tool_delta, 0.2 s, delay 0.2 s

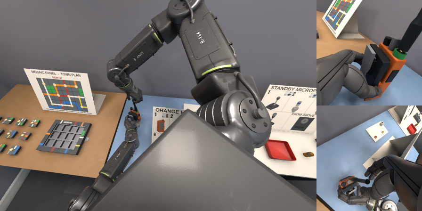R -134 487 353, -38 93 -1, 93 38 3, 24, tips 13 22 104, 19 58 105, 5 58 105, -8 33 56, -18 32 50. L -159 691 345, 35 56 75, 91 0 -42, 52, tips 13 -8 104, 22 -72 105, 7 -72 105, -9 -36 47, -18 -35 42. Base. Head -45 57. Camera 738, 0 84 54, 100 0 0

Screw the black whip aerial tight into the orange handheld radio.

R500501502500500500492t500504500i500496500m500495500r500501500l500500500 L498500502500500500485t499463490i498520498m499517497r500501500l500500500 B500500500 E501500
